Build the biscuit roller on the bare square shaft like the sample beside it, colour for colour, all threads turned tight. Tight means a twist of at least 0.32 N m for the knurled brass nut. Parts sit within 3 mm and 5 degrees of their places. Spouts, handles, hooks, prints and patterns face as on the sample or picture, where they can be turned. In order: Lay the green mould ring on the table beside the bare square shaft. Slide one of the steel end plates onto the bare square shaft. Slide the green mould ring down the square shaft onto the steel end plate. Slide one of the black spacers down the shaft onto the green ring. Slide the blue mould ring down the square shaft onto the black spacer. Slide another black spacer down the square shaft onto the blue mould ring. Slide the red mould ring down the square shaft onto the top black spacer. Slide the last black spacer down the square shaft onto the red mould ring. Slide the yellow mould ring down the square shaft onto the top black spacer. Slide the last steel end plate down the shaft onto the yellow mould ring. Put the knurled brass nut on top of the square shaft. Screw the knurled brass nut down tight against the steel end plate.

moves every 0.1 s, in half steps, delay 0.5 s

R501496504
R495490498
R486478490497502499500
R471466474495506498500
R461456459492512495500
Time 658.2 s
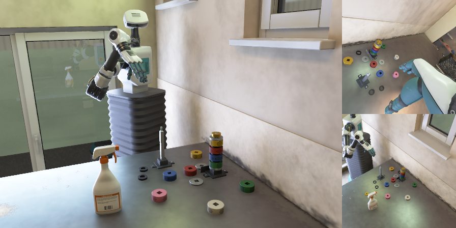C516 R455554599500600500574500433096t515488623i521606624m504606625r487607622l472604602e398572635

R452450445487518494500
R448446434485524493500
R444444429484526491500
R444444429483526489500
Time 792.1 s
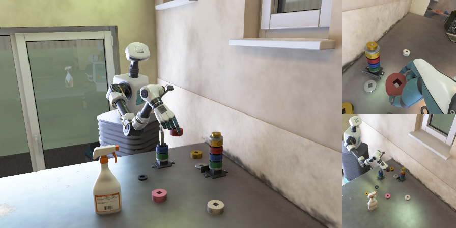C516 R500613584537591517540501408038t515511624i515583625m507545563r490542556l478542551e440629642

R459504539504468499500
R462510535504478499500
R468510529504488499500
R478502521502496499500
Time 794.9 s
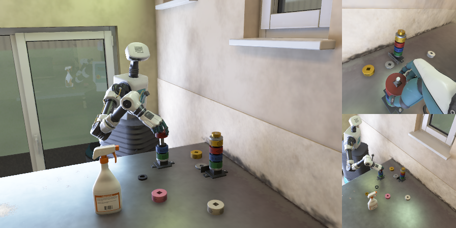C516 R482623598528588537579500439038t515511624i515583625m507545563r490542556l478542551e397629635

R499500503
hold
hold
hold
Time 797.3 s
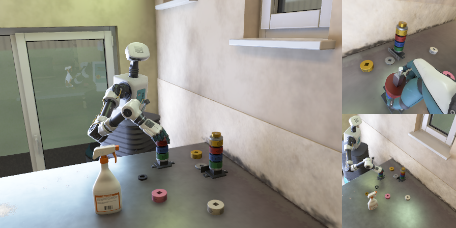C516 R481633598528588537579500439051t515502624i515592625m507544567r490541559l478540553e393632637

R456492446498508501500t500505500i500494500m499500501l501500502
R451514433500512500500
R452538428500514500500t500505500i500495500
R455550429500514500500t500501500i500499500
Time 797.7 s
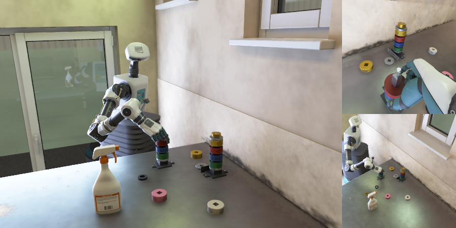C516 R481631597528588537579500439051t515501624i515592625m507544573r490540564l478539558e393631637

R456554433500514500500t500506500i500494500m500500499r500500499l500500499
R455558436500514500500t500503500i500498500m501500500r501500500l500499500
R459556443498514501500t500506500i501493500m500500499r500500499l500500499
R465554451498512501500t500499500i500502500m500500501r500500501l501500500
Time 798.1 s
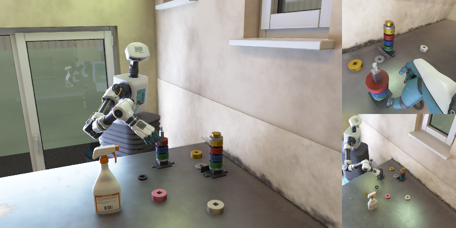C516 R472632585530589535575501434044t515506624i515586625m506544574r490540566l479539560e388625635

R475544467497508499500t500499500
R484536480
R491522493500502500500
hold
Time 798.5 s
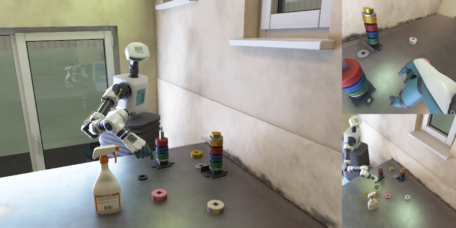C516 R463643571534588533569501427038t515510624i515582625m506544574r490540566l478539559e385625636

R499498503
hold
hold
R500508504
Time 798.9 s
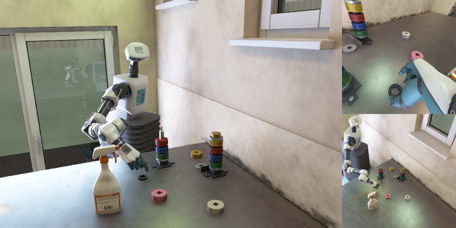C516 R459653564536588530565500424039t515510624i515584625m506544575r490540566l479539559e386627636

R501522504
R501536504
R501542502
R500538504
R500526504
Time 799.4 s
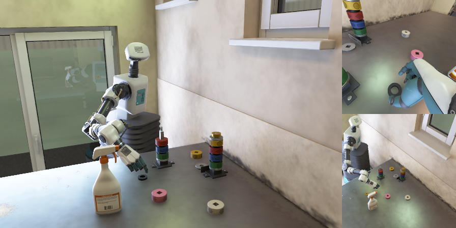C516 R458654563536588530565500424039t515509624i515584625m506544575r490540566l479539559e386627636

R500512504
hold
Rt499500500
Rt499505500i500495500
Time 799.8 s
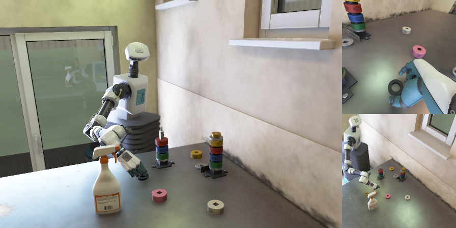C516 R459662563536588531565500424039t515509624i515584625m506544575r490540566l479539559e387630637

hold
Ri500495500
Ri500495500
Rt499504500i500495500
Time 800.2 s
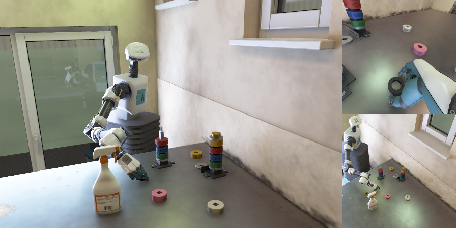C516 R459664563536588530565500424039t516510624i515585625m506544575r490540566l479539559e388631638

Ri500495500
Rt499499500i500495500
Ri500495500
R500502504i499495500
Rt499502500i500499500
Rt499507499i500494499m500500498r500500498l500500499
Rt499511499i500491498m500500497r500500497l500500497
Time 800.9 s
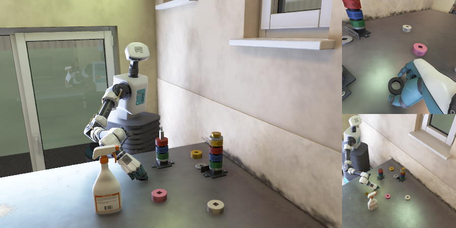C516 R459664563536588530565500424034t517512624i516578625m506544575r490540566l479539559e388631638

Ri500491499m500500497r500500497
Rt499509499i501493499m500500497r500500497l501500497
Ri501493499m500500497r500500497
Rt499509499m500500497r500500497l501501498
Rt498509499i500492499m500500497r500500497l500500498
hold
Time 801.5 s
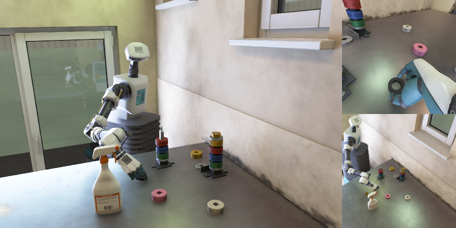C516 R459664563536588530565500424027t517516624i515573625m506544572r490540564l479539557e388631638

R500492504m500500497r500501497l500500498
R500480504
R502456506t500509499m500500497
R509430512r499501499l500501499
R515412522498498501500
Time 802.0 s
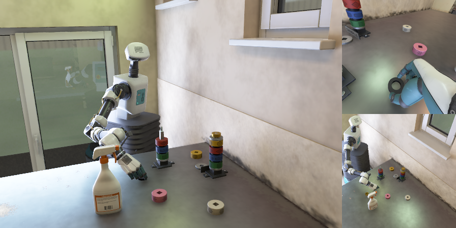C516 R459664563536588530565500424026t517516624i515572625m506544568r490540560l479539554e388631638

R522404530m500501499r500501499l500501499
R527400537500498500500
R530398540
R529400545r499501499l500501500
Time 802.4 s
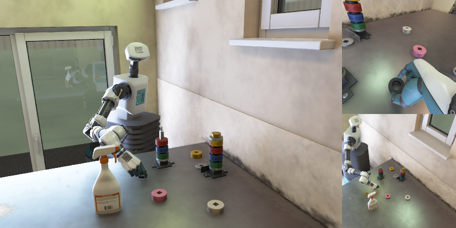C516 R459659564536588531565500424026t515517624i515572625m506544564r490541557l479540552e387630638

R528400547
R529402549
R528404552
R532408556501498497500
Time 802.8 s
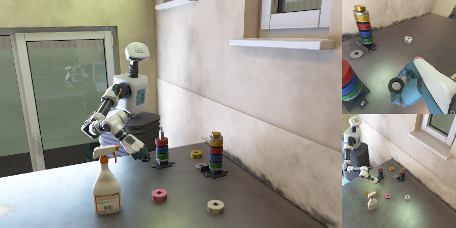C516 R464641569535589530565500424027t515517624i515572625m506545563r490542556l478541551e386625636

R534416562
R538438567
R540474566
R536498557
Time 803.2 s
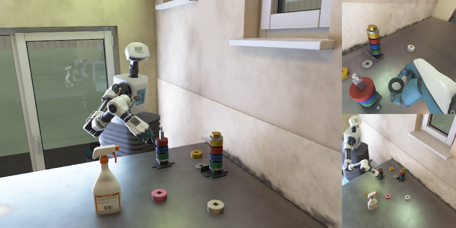C516 R469624577535589530565500424027t515517624i515572625m506545563r489542556l478542551e389622633

R529506543
R517502528
R507500514
hold
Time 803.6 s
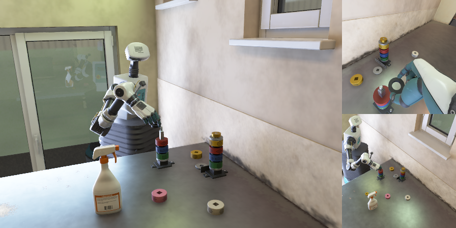C516 R477607591536588531566500425027t515517624i515572625m506545563r489543556l478542551e398622632

hold
R499496503t502509499r500501500
hold
R500500504
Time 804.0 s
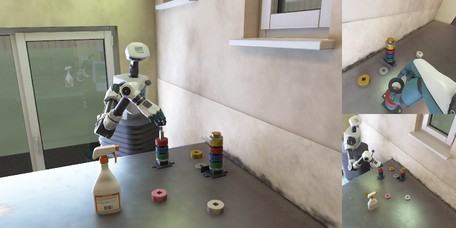C516 R482609598535588531566500425027t515517624i515572625m506545563r489543556l478542551e403626633

R500506504
R501512504
R501518502
R499522503
R499526503
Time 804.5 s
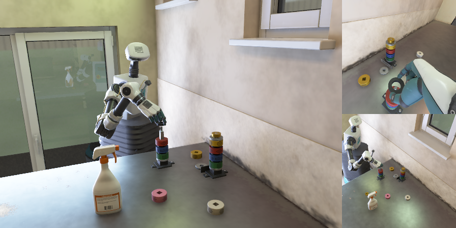C516 R482609598535588531566500425026t517517624i515572625m506545563r490543556l478542551e403626633

R499526503
R500522504
R500520504
R501528504t499509499
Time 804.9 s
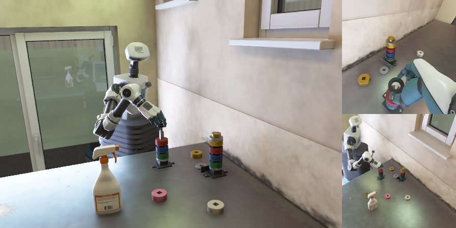C516 R482612598535588531566500425026t517517624i515572625m506545563r490543556l478542551e402627634

R501534502
R499538503
R499532503
R499522503
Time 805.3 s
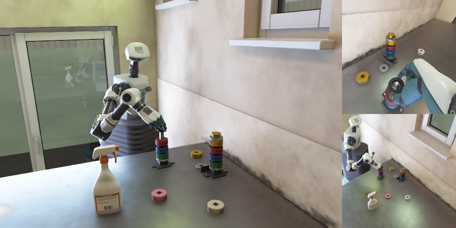C516 R482617598535588531566500425026t517517624i515572625m506545563r490543556l478542551e397629635

R501510502
hold
hold
R499498503
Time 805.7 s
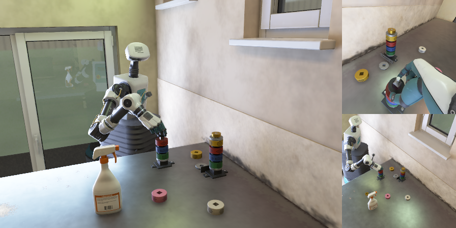C516 R482625598535588531566500425026t516517624i515572625m506545563r490543556l478542551e393631637

Rt500504500i501496500
Rt499500500i500499500
Rt500498500i500502500
Rt500496500i500504500
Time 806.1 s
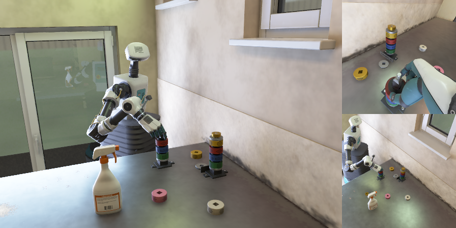C516 R482628598536588531566500425026t516517624i515572625m506545563r490543556l478542551e392632637

Rt500493500i500509500m500499503r500499502l500499501
Rt499494500i500511500m500499506r500500504l500500503
Rt499498500m500500506r500499504l500499504
Ri500502500m500500506
